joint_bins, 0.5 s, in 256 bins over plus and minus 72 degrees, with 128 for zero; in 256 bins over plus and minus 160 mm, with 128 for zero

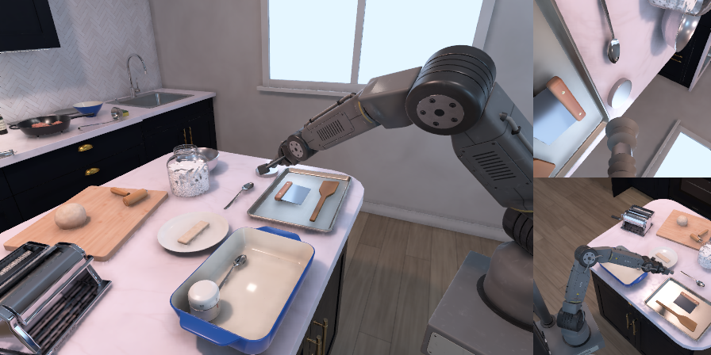R joints -47 40 -49 100 18 3 79, 694 39 170, 78 -24 -59, 63 32 71, 40. Torso joints 537. Base. Camera 103 678 542, 63 -65 -43, -72 -69 -2

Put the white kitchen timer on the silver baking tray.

107 132 121 117 132 160 135 255 128 128 128 128
